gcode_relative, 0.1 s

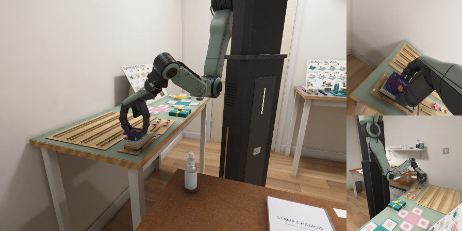R -19 504 73, 0 0 -100, 78 62 0, 52, tips 19 20 149, 31 90 150, 8 90 150, -13 52 67. Base. Camera -705 721 342, 84 -46 -30, -49 -87 -1

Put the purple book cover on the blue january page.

G91 G1 X0.1 Y-0.2 Z-3.0 A0.0 B0.0 C0.0 S36.6
